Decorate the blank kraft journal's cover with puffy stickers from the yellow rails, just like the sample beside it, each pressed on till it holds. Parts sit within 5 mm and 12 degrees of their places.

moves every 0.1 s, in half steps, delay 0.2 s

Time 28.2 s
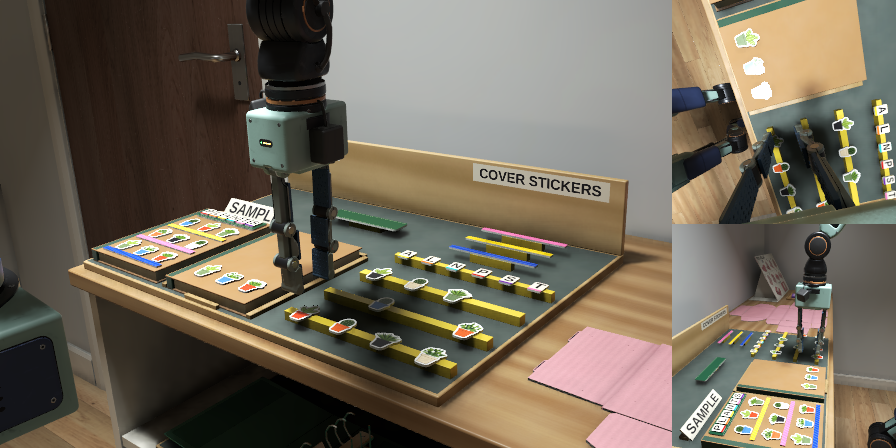C520 R488586446500600500567500574040e453446404

R595502445
R595504447
R588506450
R579508455
R564508463
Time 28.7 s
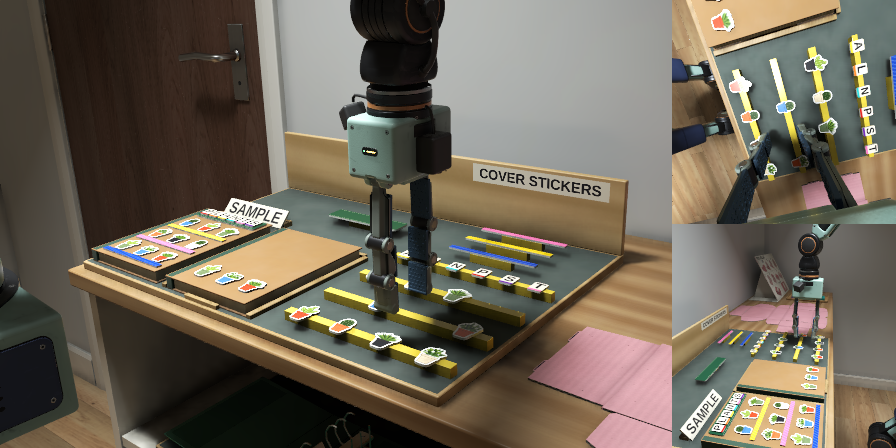C520 R513586431500600501567500574047e465450396

R546508474
R526504488
hold
hold
hold
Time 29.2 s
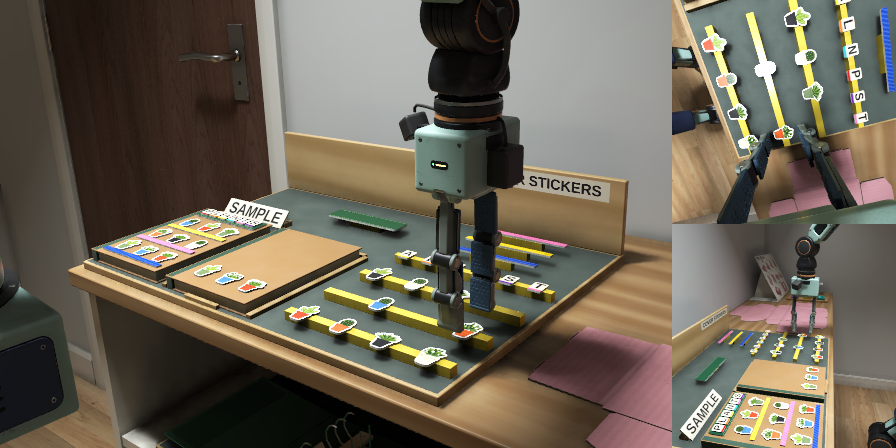C520 R526588424500600500567500574047e473455392

R500512500
R498522498
R498524498
R500518500
R500510500
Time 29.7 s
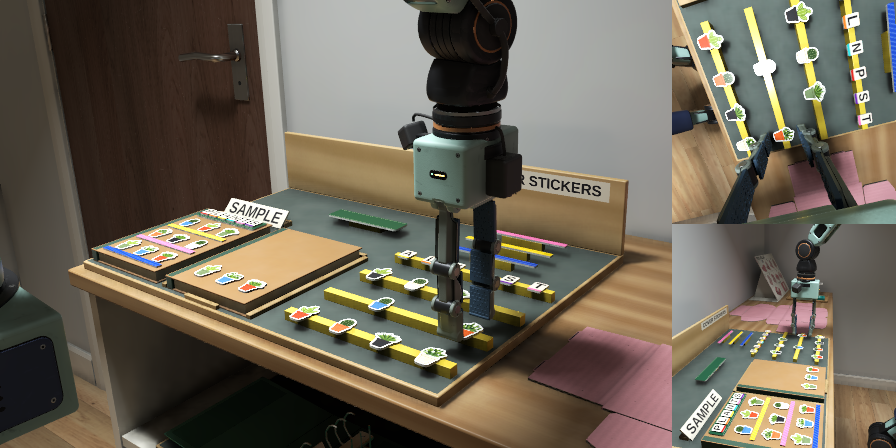C520 R526591424500600500567500574047e474456393

R500504500
R500502500
R500502500500500500486
hold
hold
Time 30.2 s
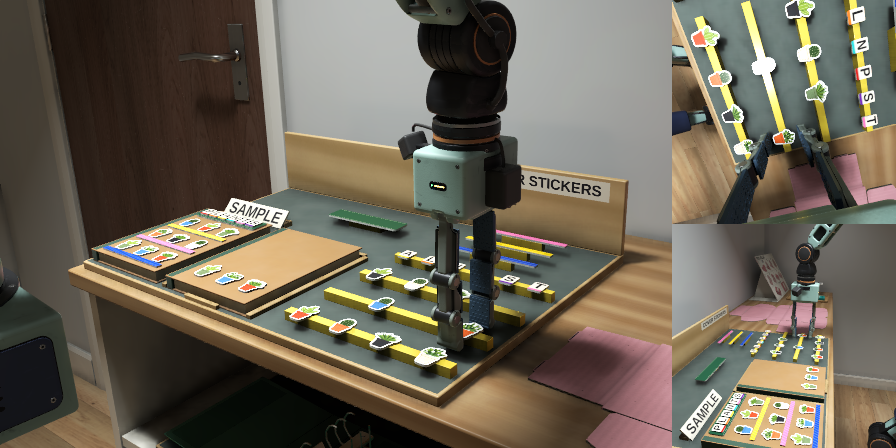C520 R526593424500600500567500574047e475458393

hold
R500498500
R500484500
R497472504
R484476514
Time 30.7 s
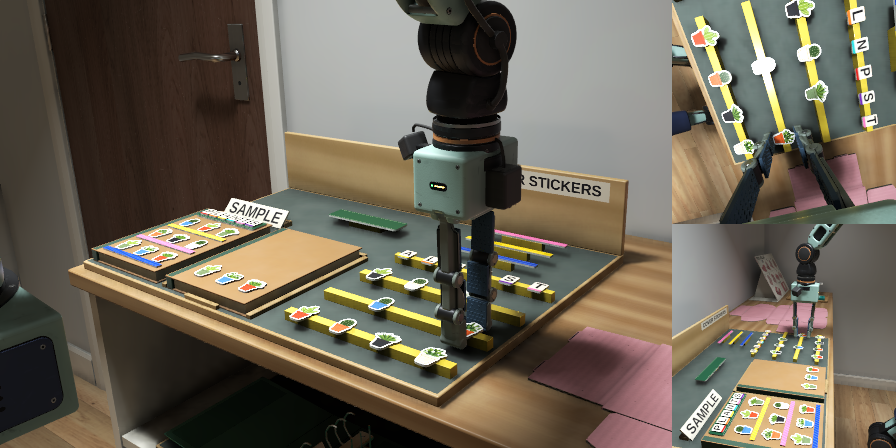C520 R526593424500600500567500574035e475458393

R465486529
R449492547
R437492559
R428494564
R423492568
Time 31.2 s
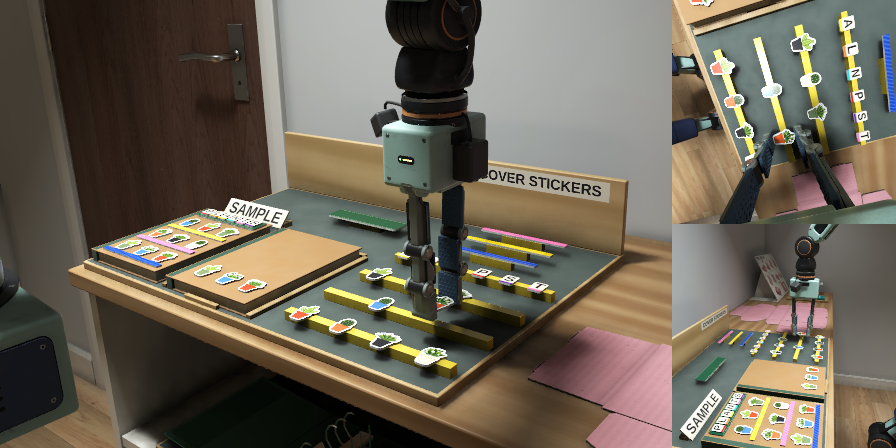C520 R517588431500600500567499574035e470454395

R421494569500500502500
R423496568
R423498568
R423498568e464496541
R423498570e464498541
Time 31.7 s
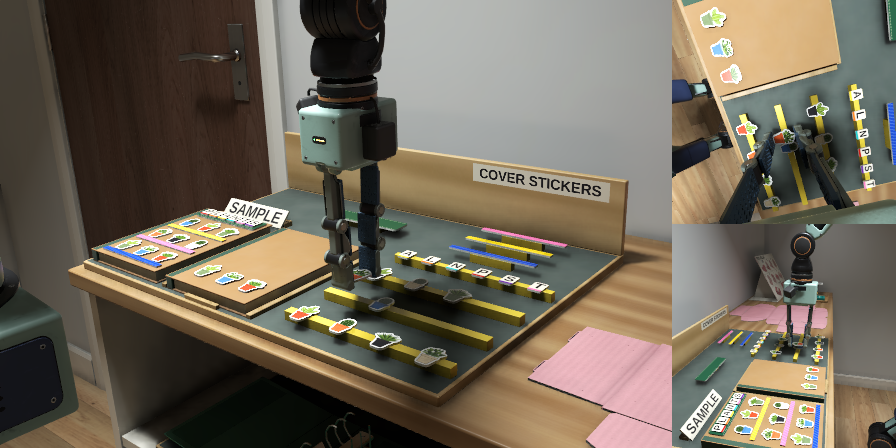C520 R497586450500600500567500574035e460450404

R423500572
R425502568
R425504568
R426504566
R433504559
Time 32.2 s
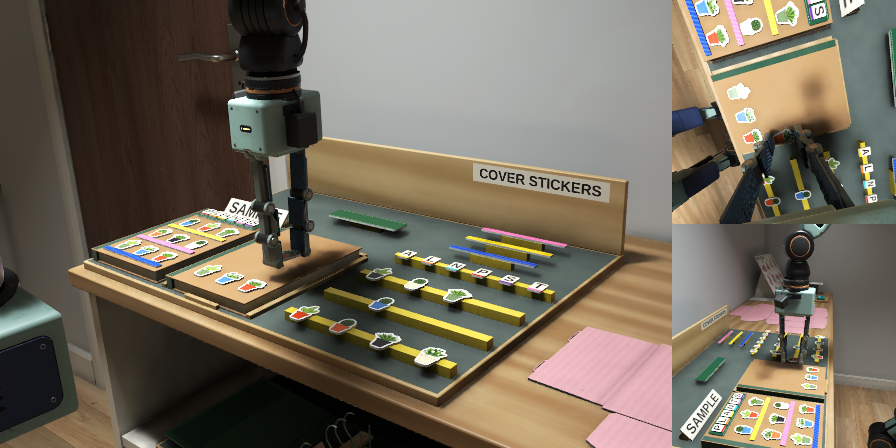C520 R478586467500600500567500574035e451450415

R449504547500500500500
R463506533
R479504517
hold
hold
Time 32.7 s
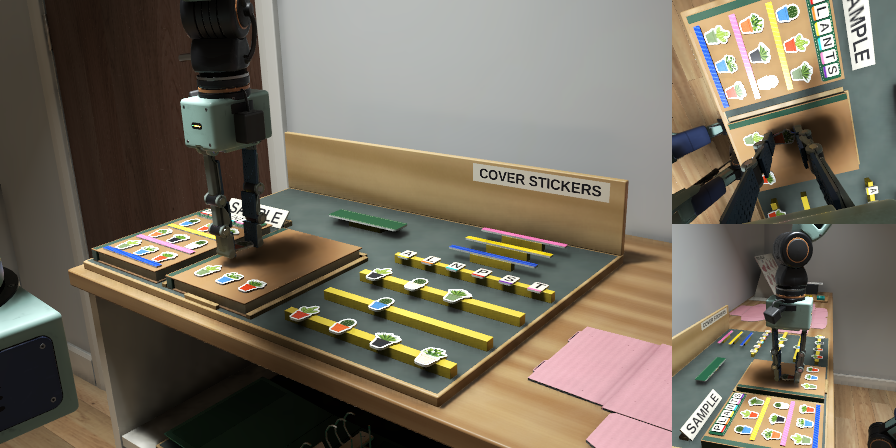C520 R461588481500600499567500574035e445453424

hold
R500506500
R502512500
R502512500
R500508500
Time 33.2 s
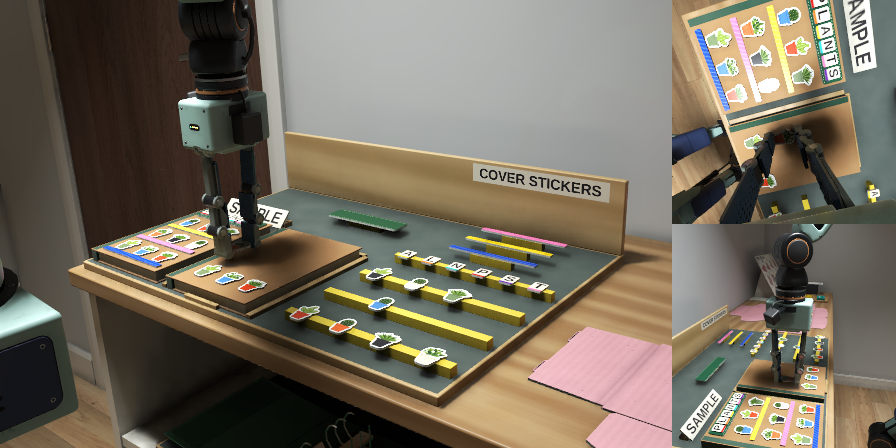C520 R461588482500600500567500574035e445453424

R500506500
R500504500500500500506
hold
hold
hold
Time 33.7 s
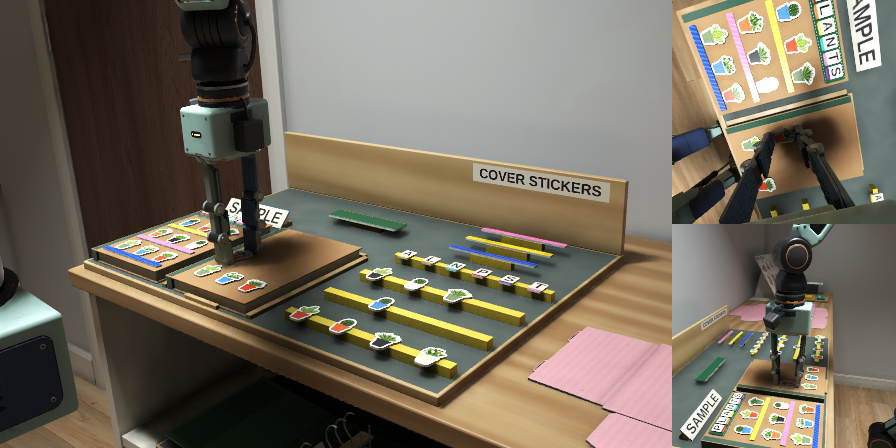C520 R461590482500600500567500574041e445454425

hold
R500494500
R500490500
R500492500
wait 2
R500500500500500500473
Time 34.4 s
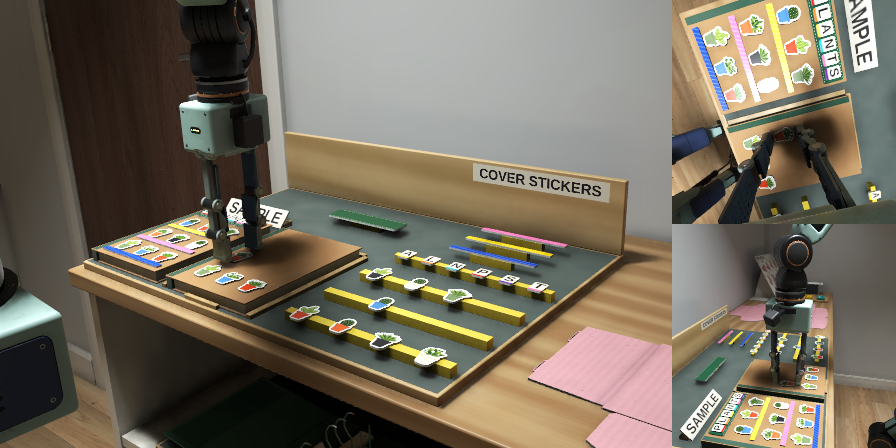C520 R461589482500600500567500574041e445454425

hold
hold
hold
hold
hold
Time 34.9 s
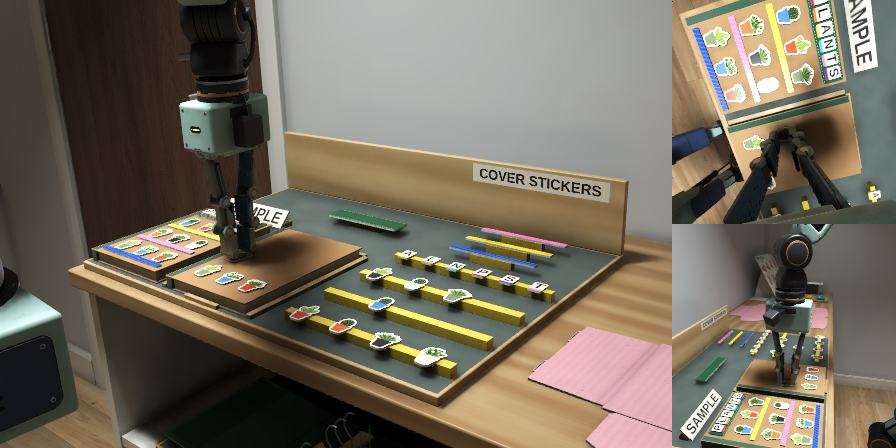C520 R461589482500600500567500574014e445454425

hold
R500504500
R500508500
R500512500
R500512500
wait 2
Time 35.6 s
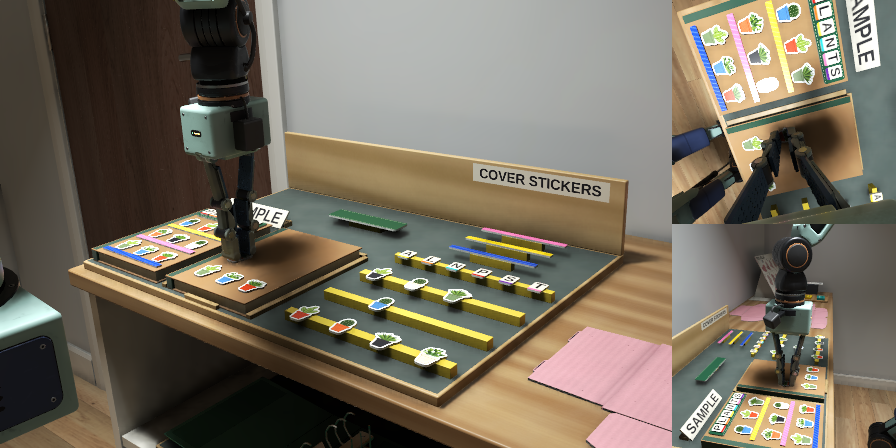C520 R461590482500600500567500574014e445454425

R500502500
R500496500
R500490500
R501484496500500500506
R511486481
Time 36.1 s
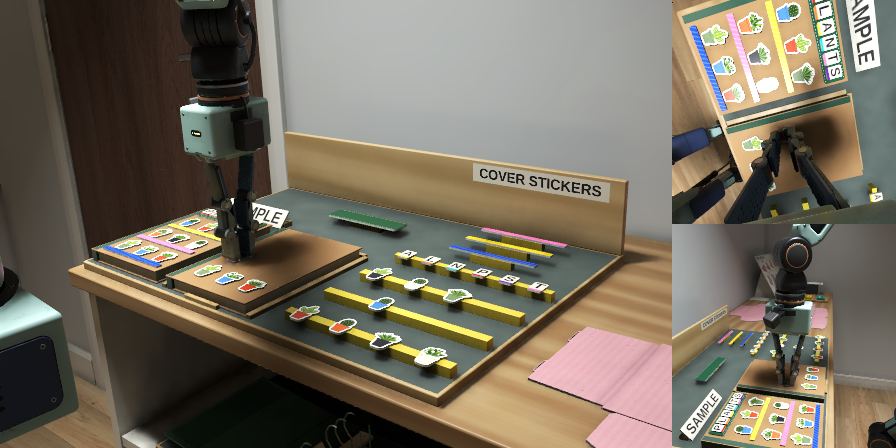C520 R461590482500600500567500574014e445454425

R526490463500500500511
R540494445
R551494431500500500507
R556494421
R559494418500500500507
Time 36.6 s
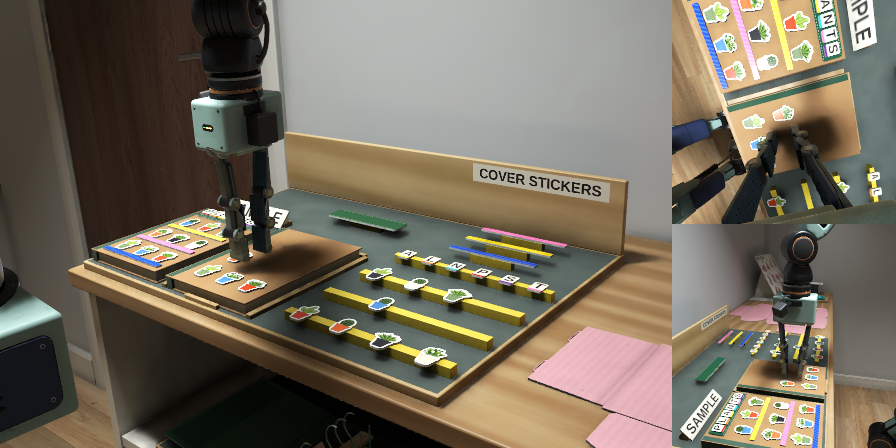C520 R468587473500600500567500574028e447451420

R559496418
R559498416498500500505
R559502416
R559502418
R559504418
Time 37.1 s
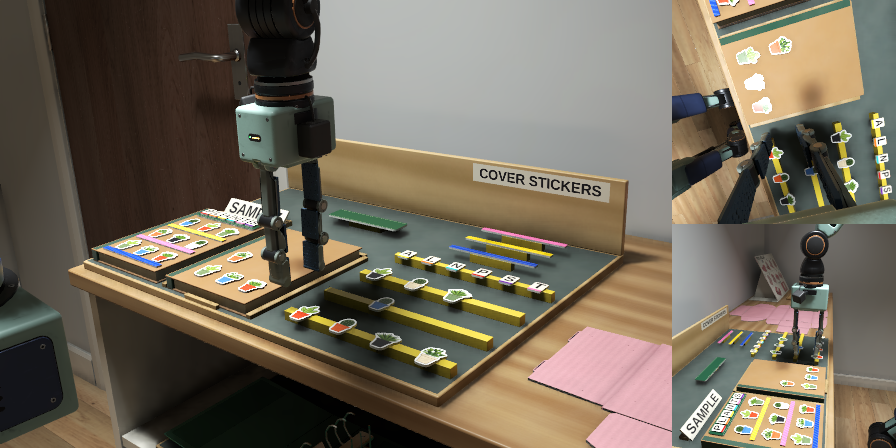C520 R483586450500600500567500574043e452447406

R559504418
R556506421
R551508429
R541508443
R530506460
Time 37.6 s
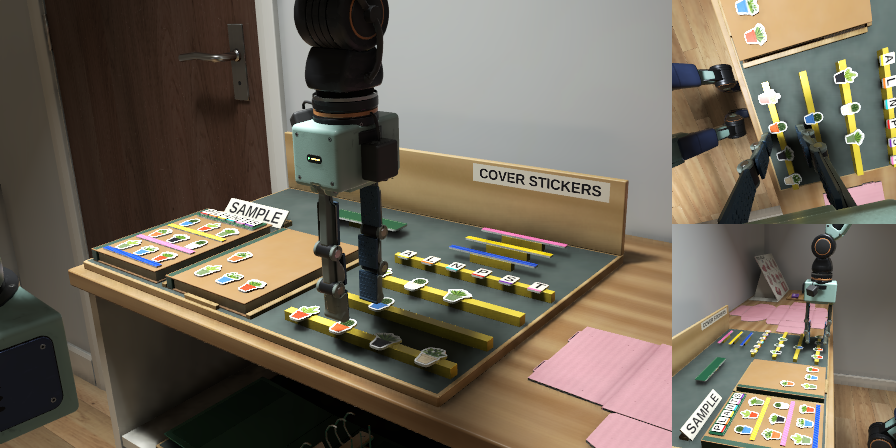C520 R499587428500600500567500574043e458446395

R515504480
R505502493
hold
hold
R498510502
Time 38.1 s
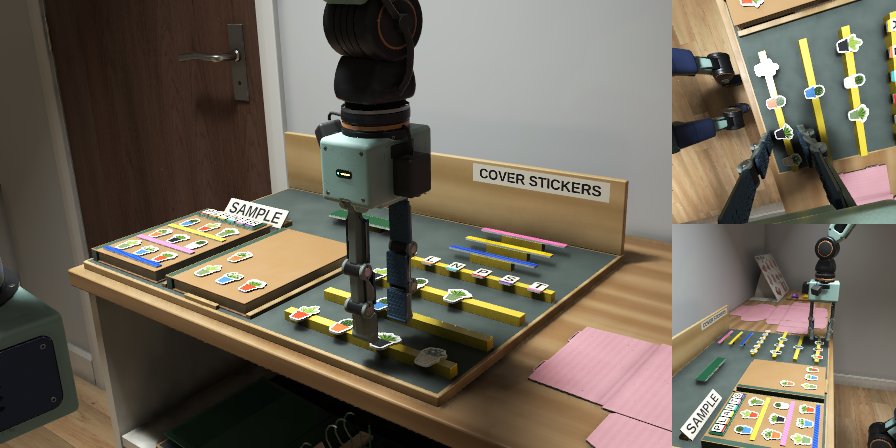C520 R504588421500600500567500574043e462447391

R498522502
R498524500
R500518500
R500510500
R500506500
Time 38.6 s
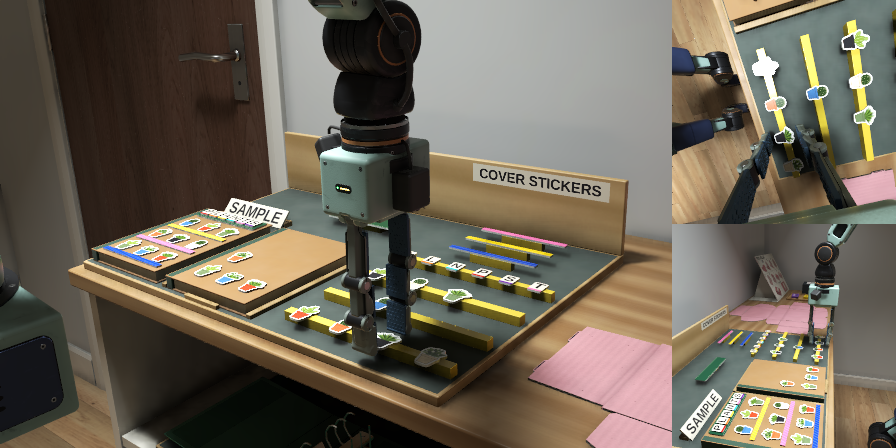C520 R504592421500600500567500574043e464449393

hold
R500500500
R500498500502500500486
hold
R500500500
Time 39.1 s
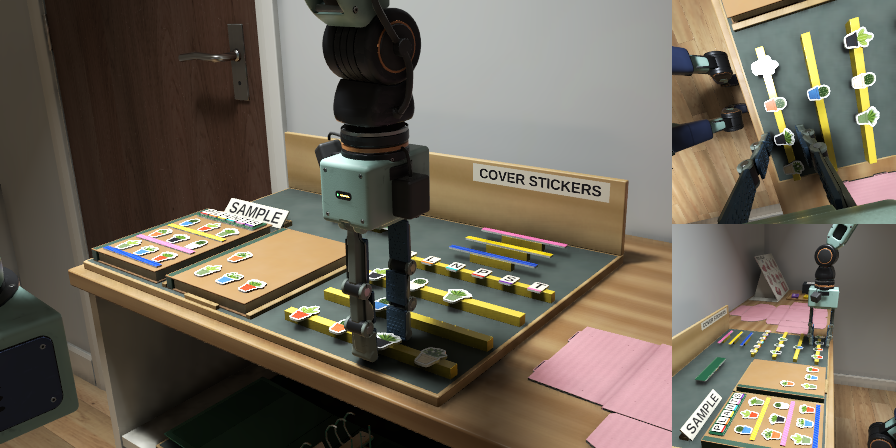C520 R504593421500600500567500574043e465450393

hold
R500498500
R500486500
R497472504
R487474518e474486510
R476484537e476492523
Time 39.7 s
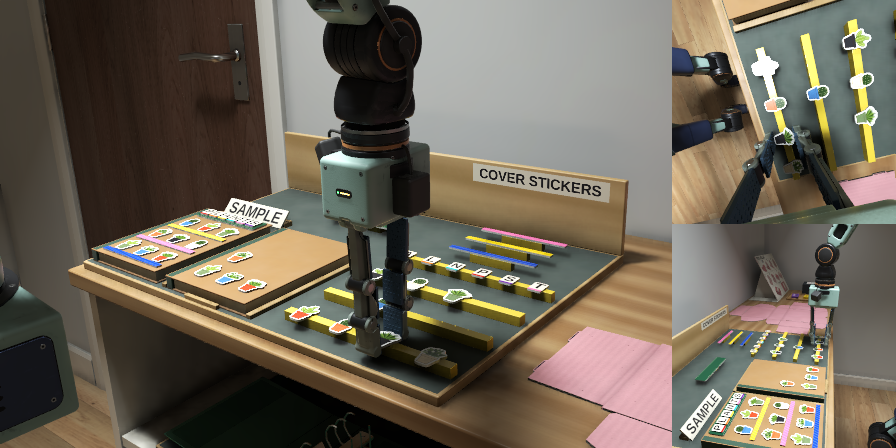C520 R504592421500600500567500574032e464449392

R461492557e478496529
R453492570e477496533
R448492581e476498539
R445492587e476500541
R441494586e478504541
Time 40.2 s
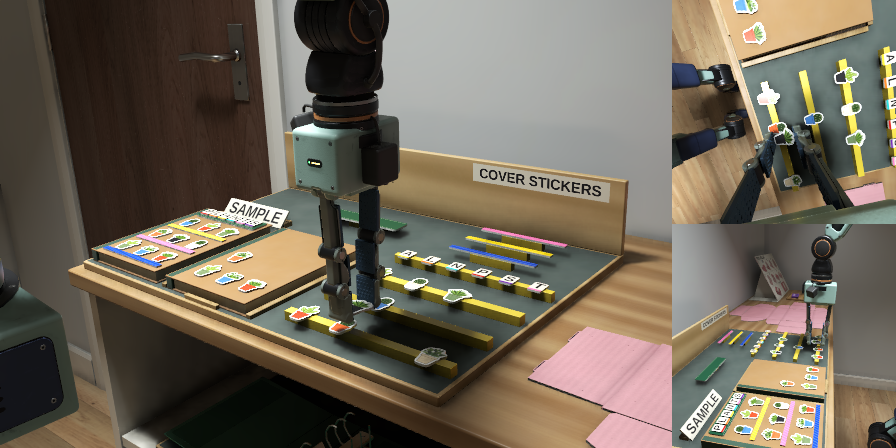C520 R496587432500600500567500574032e457446398

R441498586500500500500e480506541
R443500585
R445502585
R447504583
R451504574
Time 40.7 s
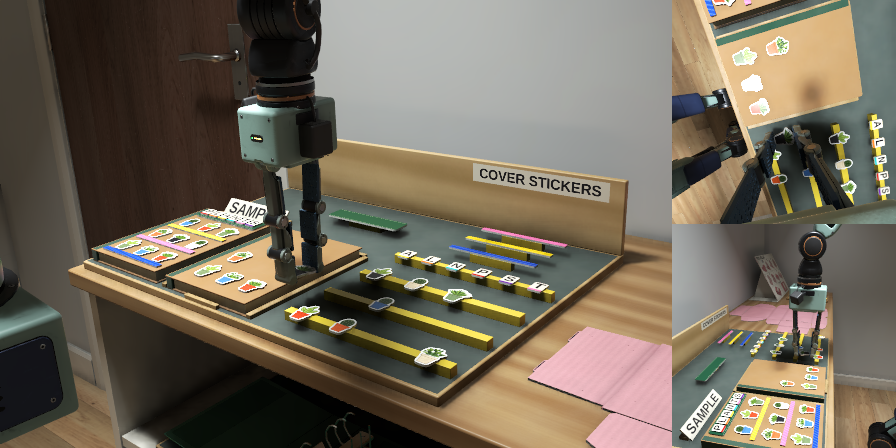C520 R481586456500600500567500574032e451447409

R459506559
R472506542
R485504522
R497500508
hold
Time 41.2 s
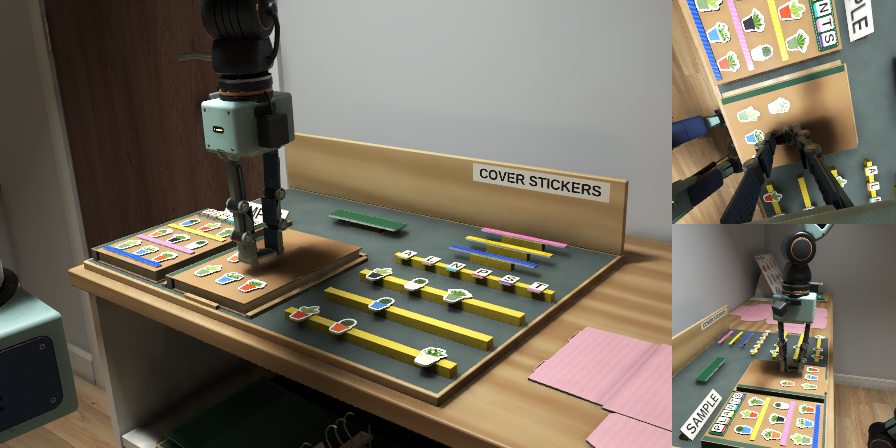C520 R469588474500600500567500574032e448451420

hold
R500508500
R500512500
R500512498
R500508498
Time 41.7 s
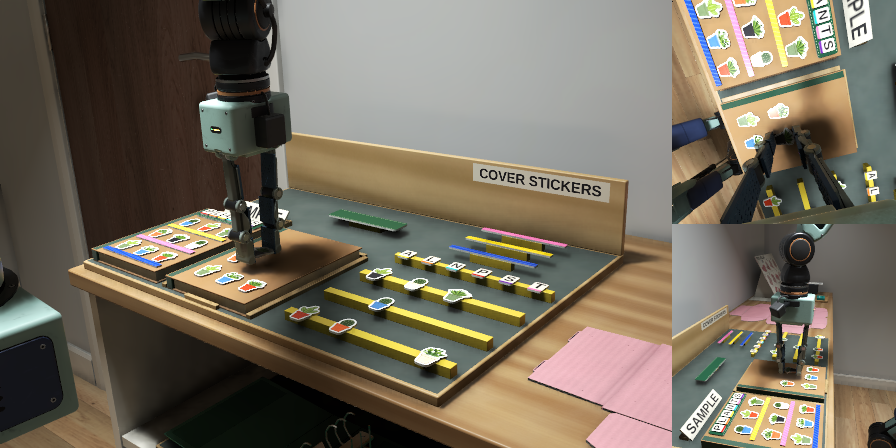C520 R468588475500600500567500574032e448452420

R500506500
R500504502500500500506
hold
hold
hold
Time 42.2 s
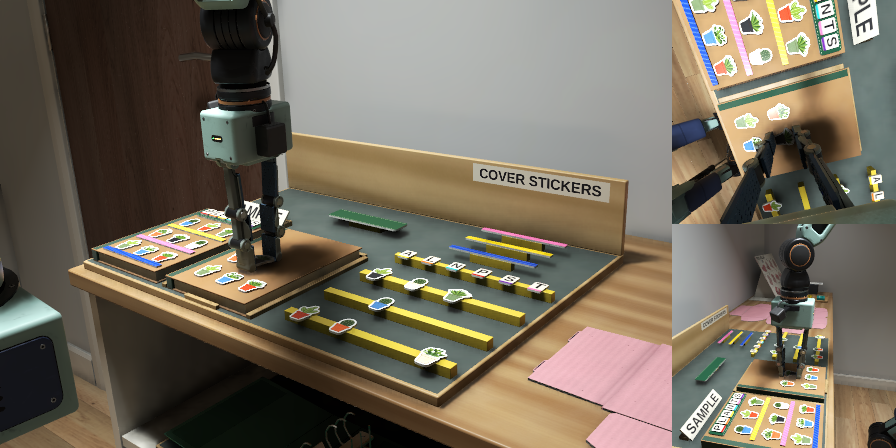C520 R468590475500600500567500574032e448453421

hold
R500494500
R500490500
R500492498
R500496498
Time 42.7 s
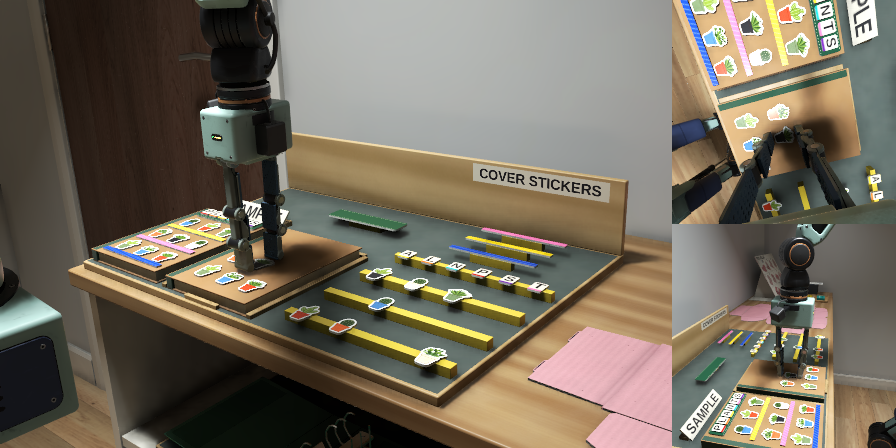C520 R468590475500600500567500574038e448453421

hold
hold
R500500500500500500476
hold
hold
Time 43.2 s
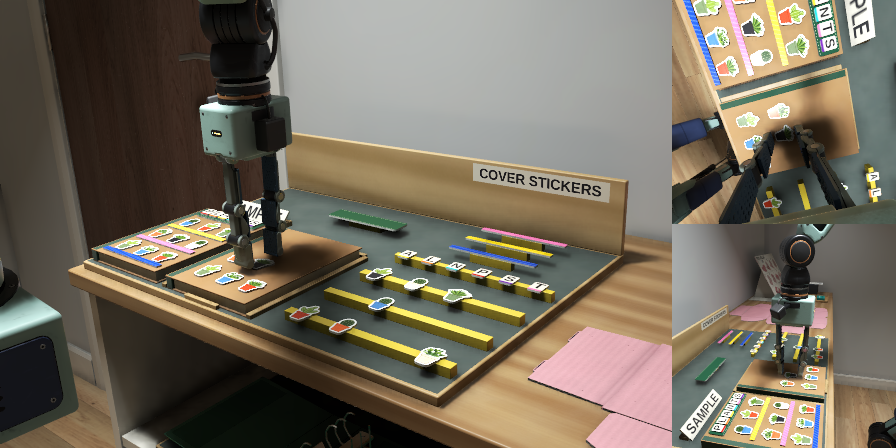C520 R469589474500600500567500574038e448452420

hold
hold
hold
R500502500
R500506500
R500510500
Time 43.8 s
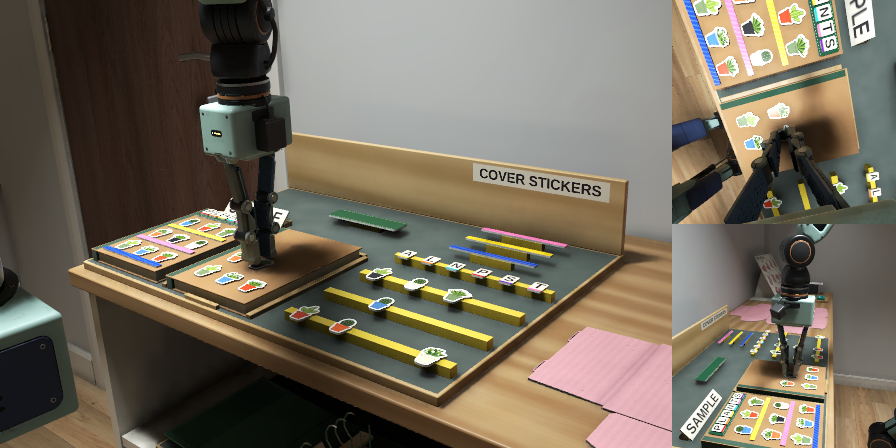C520 R469589474500600500567500574014e448452420

R500512502
R500510502
R500508502
hold
hold
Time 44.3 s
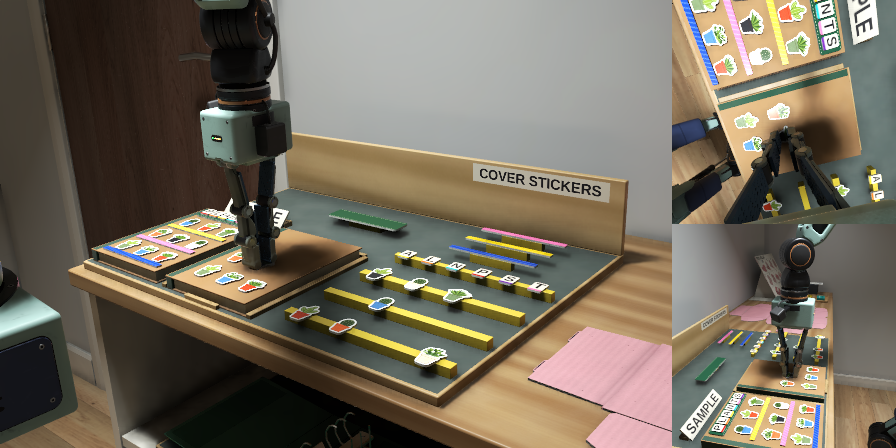C520 R469590474500600500567500574014e448453421

R500502500
R500496500
R500490502
R502484500500500500509
R519486493
R541488484500500500515
R565490473
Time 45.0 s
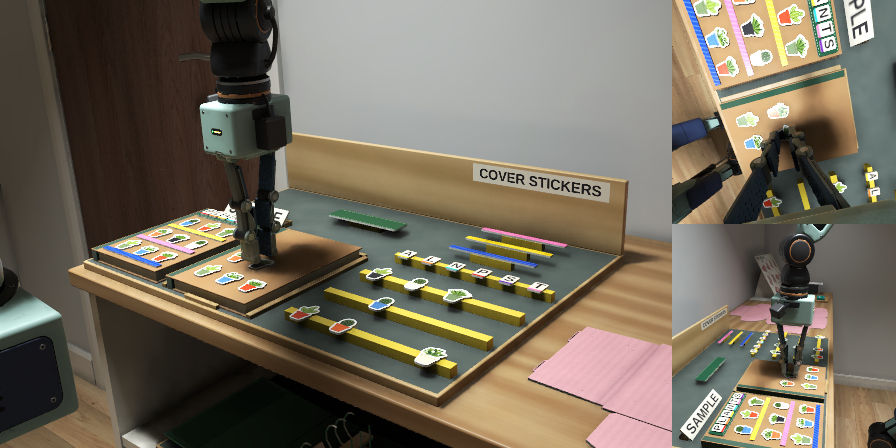C520 R469588474500600500567500574021e448452420

R578492467500500500510
R588496464
R592498463500500500507
R593502461
R591504461
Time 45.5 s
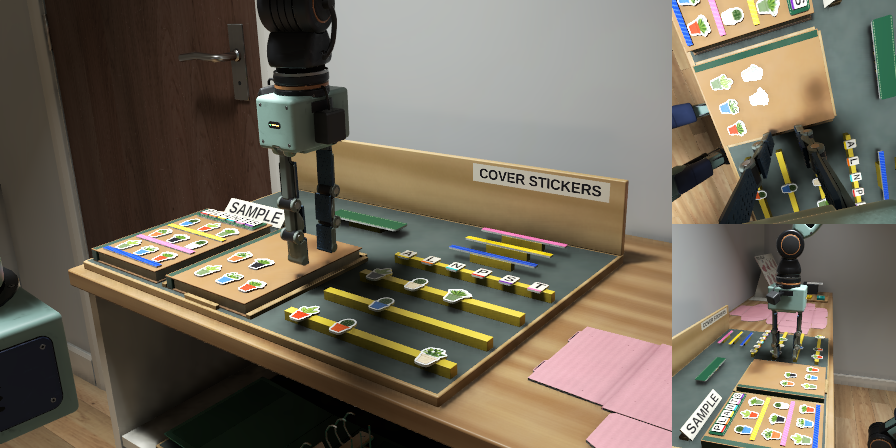C520 R489586466500600500567500574041e455452415

R586506464
R579506469
R564508475
R547508483
R524506489
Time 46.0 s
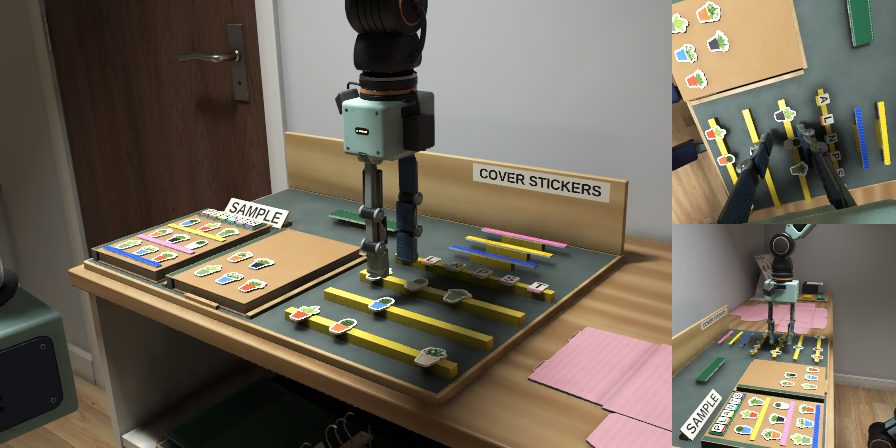C520 R512587457499600500567500574044e467457409

hold
R500500500
hold
R500502502
R500510502
R502520500
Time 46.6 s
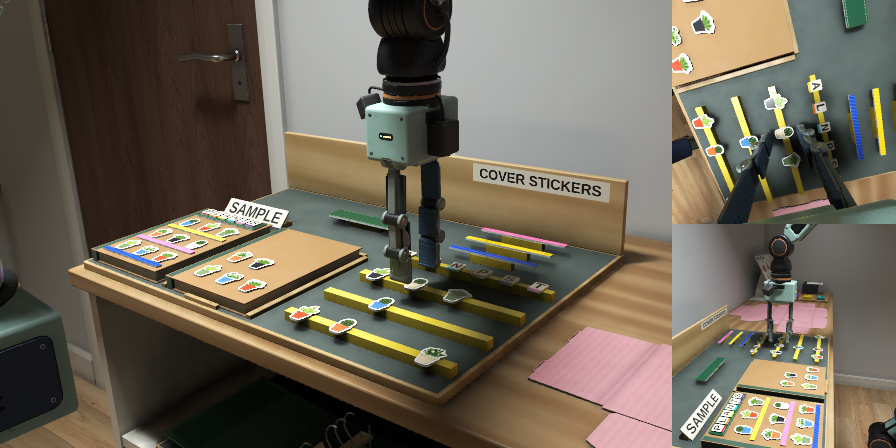C520 R516588455500600500567500574044e470459408

R502524500
R500518500
R500510500
R500506500
hold
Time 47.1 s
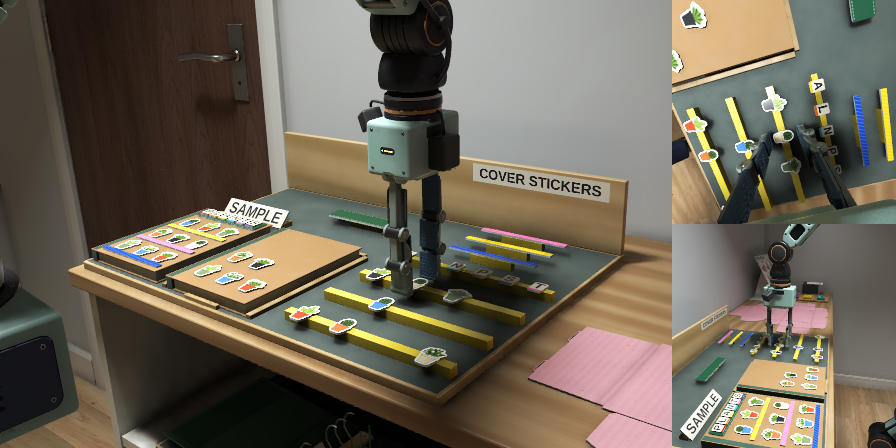C520 R516592455500600500567500574044e472462410

hold
R500500500500500500486
hold
hold
hold
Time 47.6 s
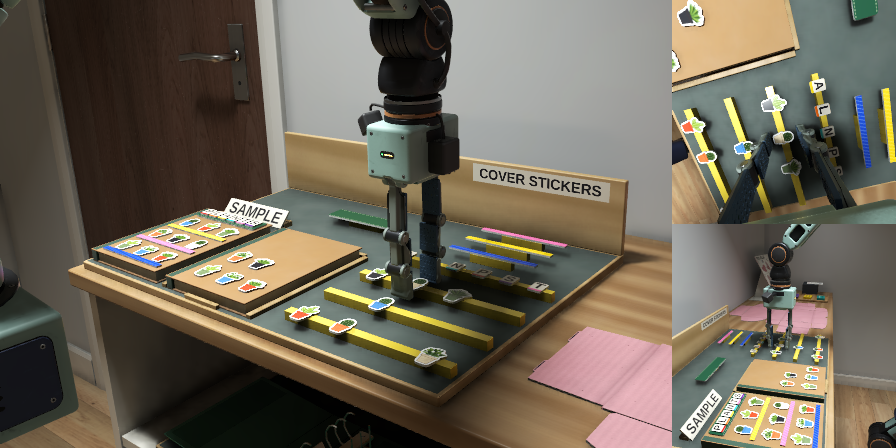C520 R516593455500600500567500574043e472462410

R500496500
R500484500
R496472499
R479474505
R458482514
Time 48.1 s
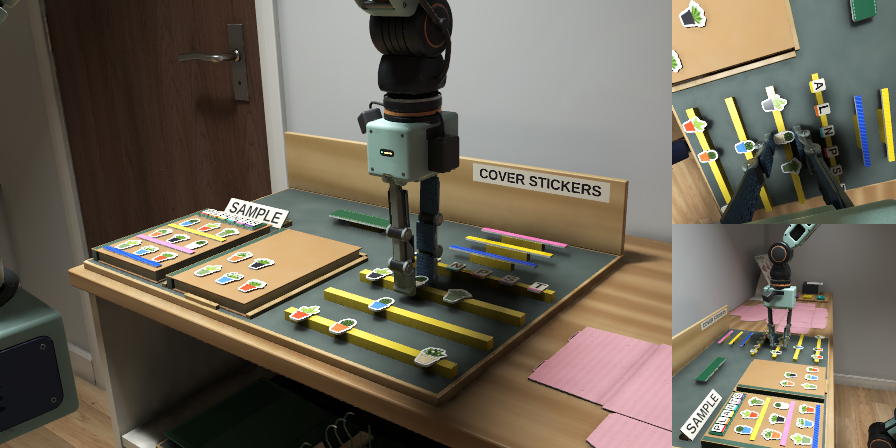C520 R516592455500600500567500574032e472461409

R434488523
R417488526
R407490527e449474519
R403496530
R407502529
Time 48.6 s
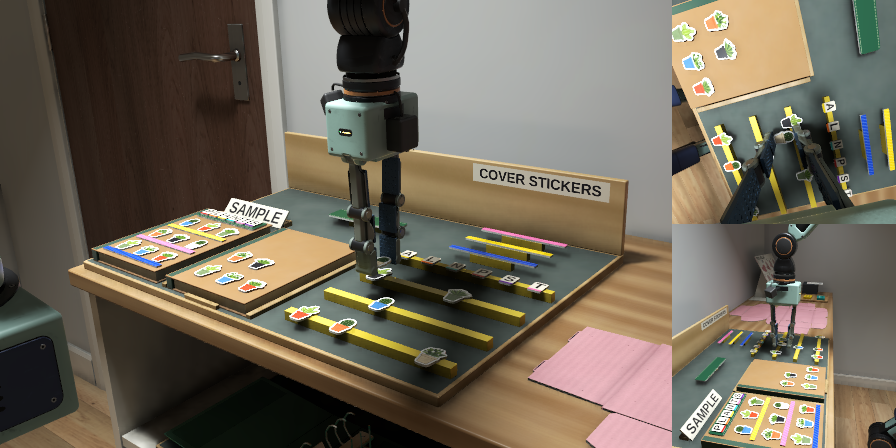C520 R503587459500600500567500574032e463455410

R417504526
R434506521
R451508515
R475506506
R492502501
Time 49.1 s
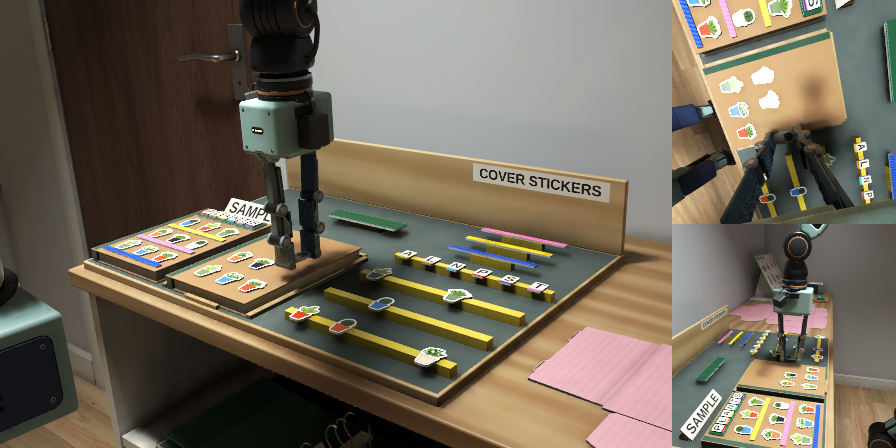C520 R480587466500600500567500574032e452451415

hold
hold
R500506500
R500512500
R500512500
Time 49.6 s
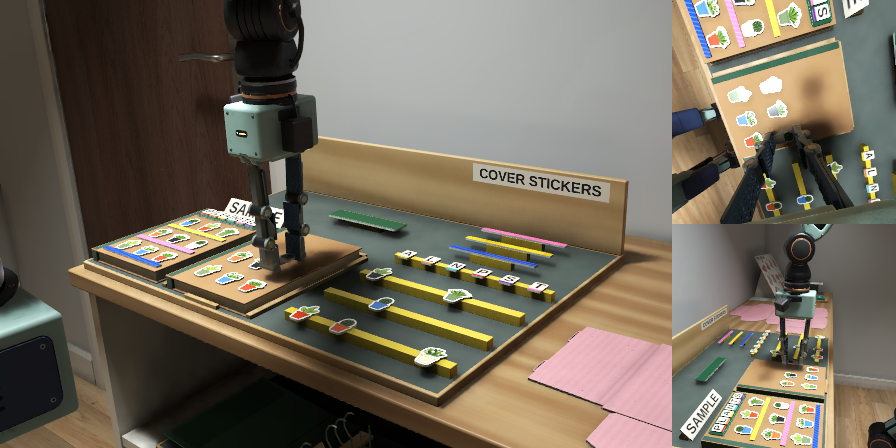C520 R477588467500600500567500574032e451451416

R500508500
R500504500
R500504500500500500507
R500502500
hold
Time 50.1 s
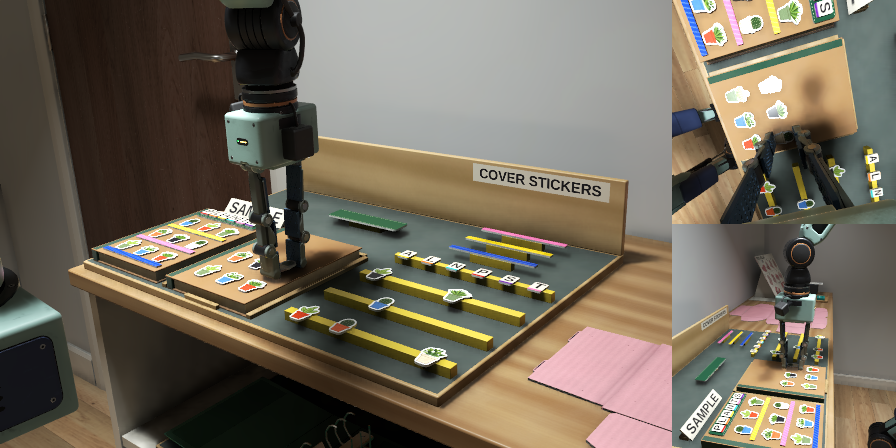C520 R477590467500600500567500574032e452452417

hold
hold
R500494500
R500490500
R500492500
R500496500
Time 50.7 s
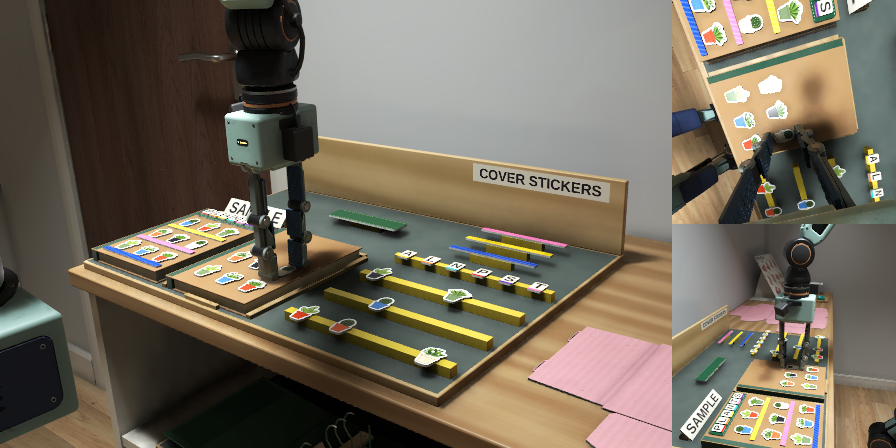C520 R477590467500600500567500574039e452452417

hold
R500500500500500500475
hold
hold
hold
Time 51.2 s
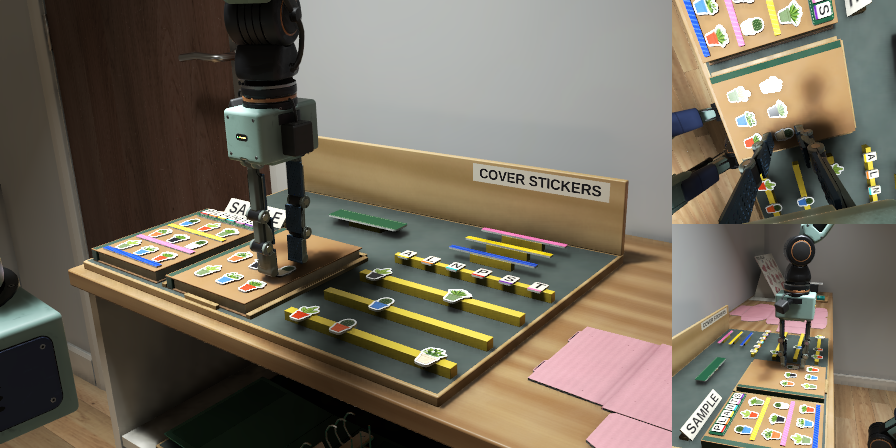C520 R477589467500600500567500574039e451451416

hold
hold
R500502500
R500506500
R500510500
R500512500
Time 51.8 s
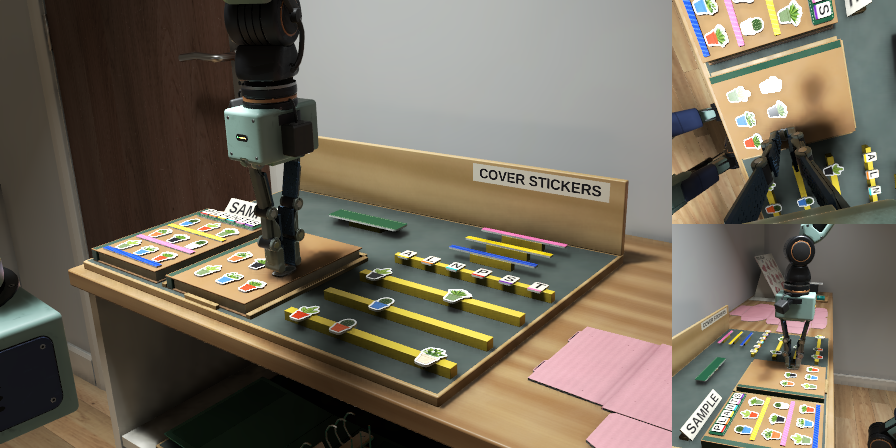C520 R477589467500600500567500574014e452451416

R500510500
hold
hold
R500502500
R500496500
R500490500
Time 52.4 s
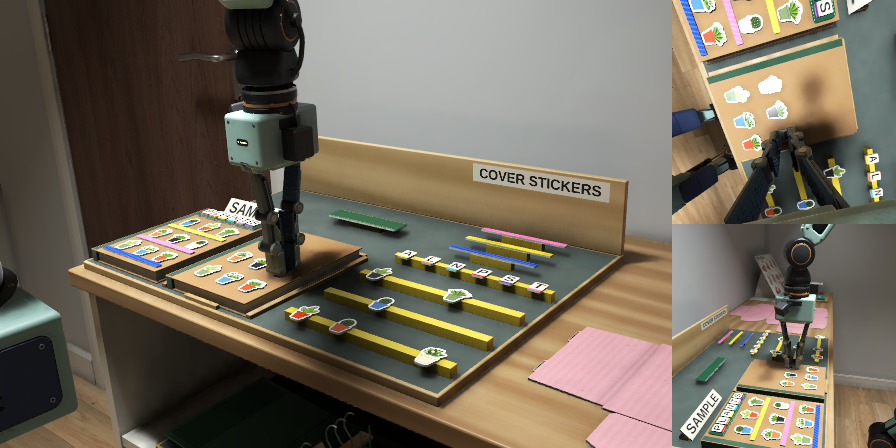C520 R477590467500600500567500574014e452452417

R502484498500500500510
R514484488
R530488474500500500520
R549490459
R560492448500500500510
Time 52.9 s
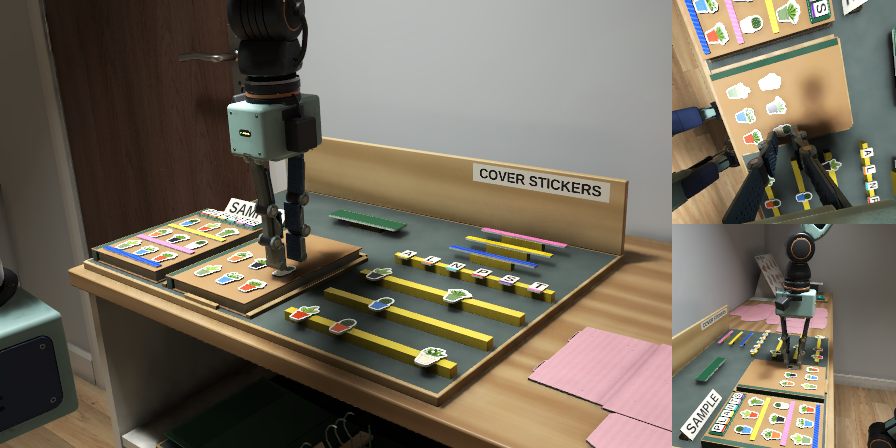C520 R479587466500600500567500574029e451451415

R567496441
R569500441
R569504443
R562508447
R549510459
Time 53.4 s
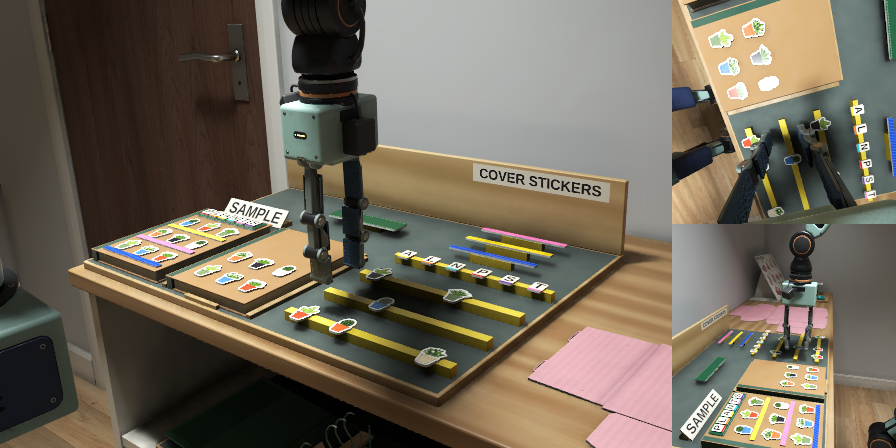C520 R496586451500600500567500574045e458450407

R535510469
R518506485
R507502495
hold
hold
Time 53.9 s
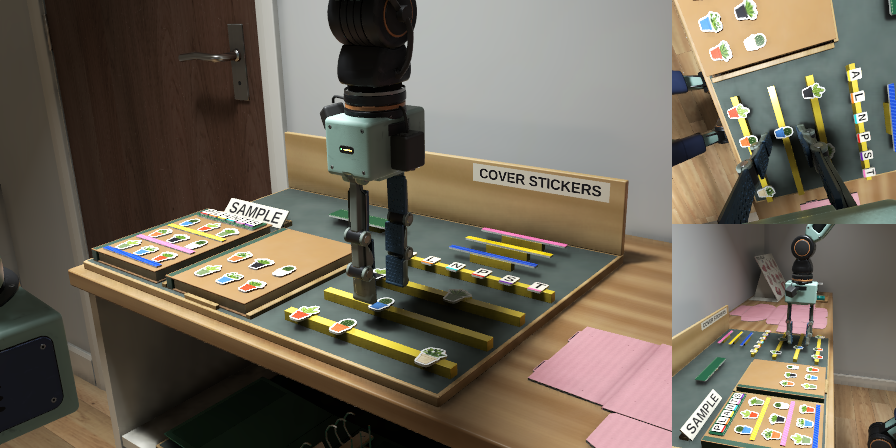C520 R506588443500600500567500574045e464452402

R500512502
R498522502
R498524500
R500518500
R500510500
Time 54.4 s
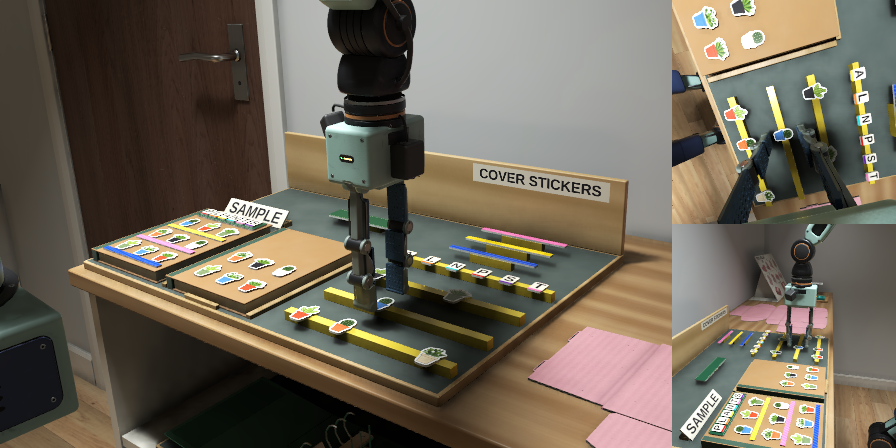C520 R505591443500600500567500574045e465453403

R500506500
hold
hold
R500500500500500500485
hold
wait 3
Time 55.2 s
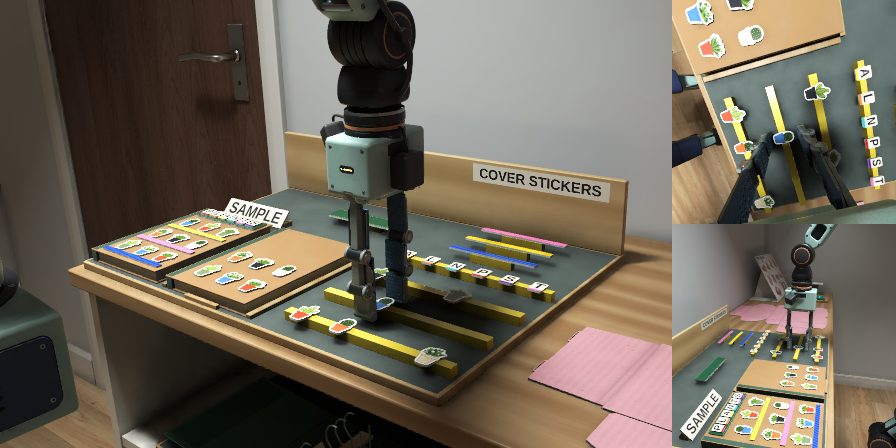C520 R505593443500600500567500574045e466454404

hold
R502498500
R502484500
R497472504
R487474516
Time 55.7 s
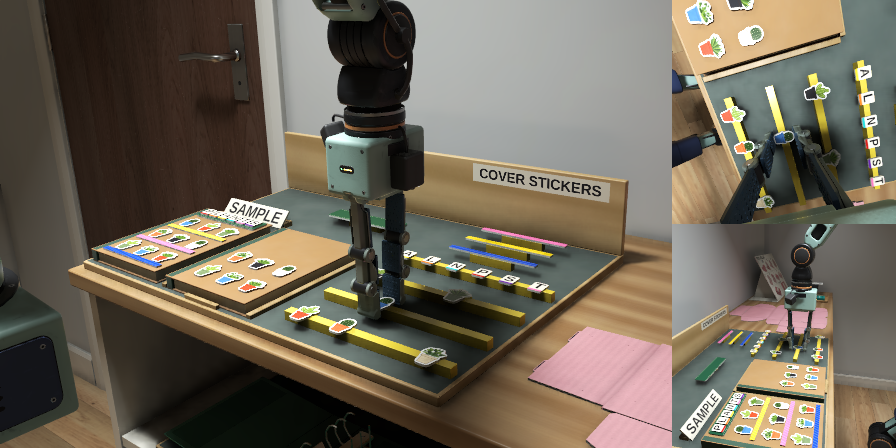C520 R505593443500600500567500574032e466454404

R475486535
R462490553
R452490566
R447492573
R444494577
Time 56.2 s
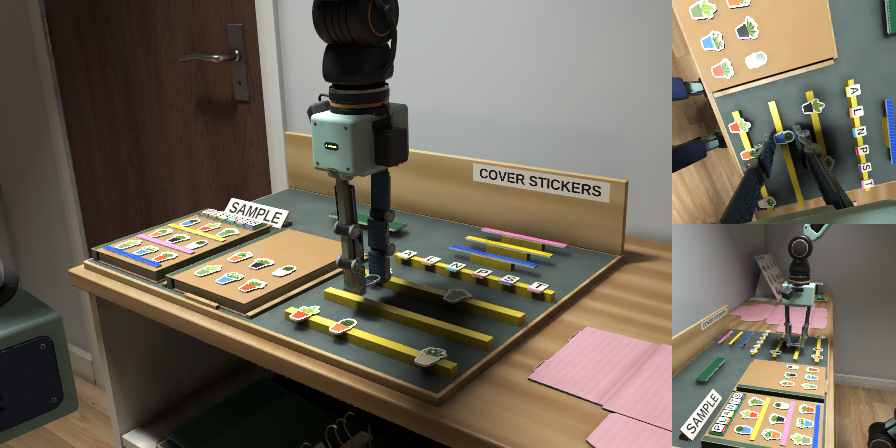C520 R501588450500600500567500574032e462452406

R444496579e471508544
R444498579
R444500581
R444500577
R447504573
